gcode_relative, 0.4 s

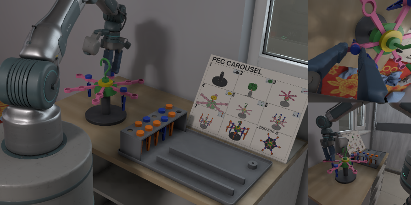R 685 158 158, -15 4 -99, -97 18 16, 33. Base. Camera -744 -704 835, 82 37 -44, 43 -90 3

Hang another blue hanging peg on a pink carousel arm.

G91 G1 X-14.3 Y-22.1 Z40.0 A-0.1 B0.0 C-4.0 S32.7
